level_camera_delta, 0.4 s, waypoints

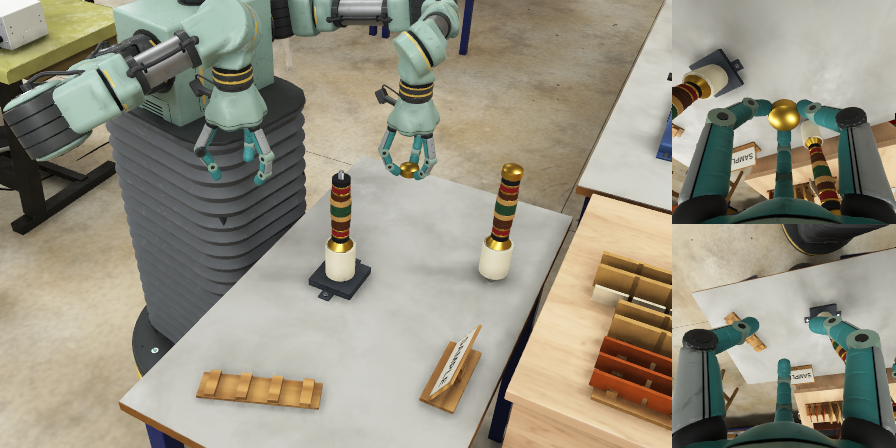R -151 599 933, 0 100 0, 94 0 34, 65, tips 0 -40 146, 35 20 147, -35 20 147. L 145 695 1084, 0 100 0, 39 0 92, 32, tips 0 25 146, 21 -12 146, -20 -11 146. Base. Camera 888, 0 61 79, 100 -1 0

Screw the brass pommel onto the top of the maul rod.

R500500500500500500501t500501500i500500500m500500500 L411412430501469500486t500489495i485509493m515508493
